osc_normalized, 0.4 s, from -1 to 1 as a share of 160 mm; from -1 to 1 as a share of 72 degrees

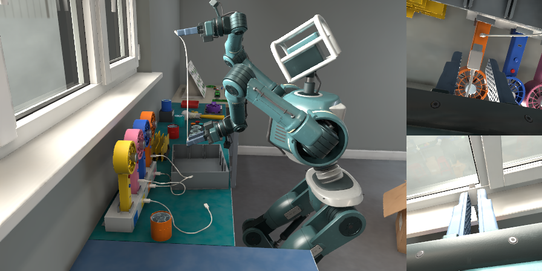R 503 -55 581, 98 -6 -17, -6 -100 0, 11. L 467 -54 160, 92 1 -39, -2 100 -2, 34. Base. Camera 402 1183 631, 1 -94 -34, -100 -2 2

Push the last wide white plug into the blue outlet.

[0.000, 0.000, 0.000, 0.000, 0.000, 0.000, 1.00, 0.000, 0.000, 0.000, 0.000, 0.000, 0.000, 1.00, 0.000, 0.000, 0.000]
